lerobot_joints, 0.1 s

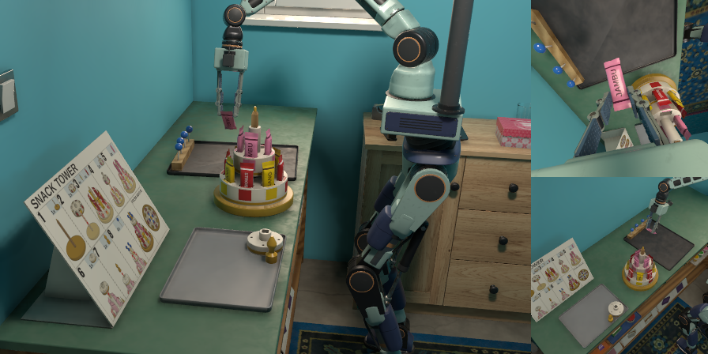R joints 21 46 42 90 -18 52 -74, 567 143 968, -2 26 -96, -100 -9 -1, 35. Torso joints 397. Base. Camera 4 1904 1518, 22 -90 -39, -97 -25 2
{"j1.pos": 21.1, "j2.pos": 46.4, "j3.pos": 42.5, "j4.pos": 90.1, "j5.pos": -18.1, "j6.pos": 51.5, "j7.pos": -73.6, "grip.pos": 25, "t1.pos": 397.1, "forward.pos": 0.0, "left.pos": 0.0, "turn_left.pos": 0.0}

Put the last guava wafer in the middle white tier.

{"j1.pos": 33.6, "j2.pos": 46.6, "j3.pos": 54.7, "j4.pos": 99.1, "j5.pos": -8.1, "j6.pos": 46.7, "j7.pos": -79.2, "grip.pos": 23, "t1.pos": 396.6, "forward.pos": 0.0, "left.pos": 0.0, "turn_left.pos": 0.0}
